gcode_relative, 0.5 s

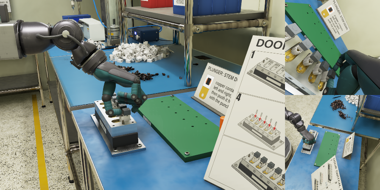R 695 -181 73, -1 -36 -93, 100 -6 2, 7, tips 18 28 104, 19 66 105, 7 34 78, -8 29 71, -18 30 63. Base. Camera 504 -839 368, 31 89 -34, 94 -34 -4

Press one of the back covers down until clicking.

G91 G1 X0.4 Y0.3 Z9.5 A0.0 B0.0 C0.0 S7.1
M100 (thumb) 0.0 1.2 0.2
M100 (middle) -0.7 1.7 6.5
M100 (ring) 0.1 1.2 4.3
M100 (little) -0.1 2.1 3.6
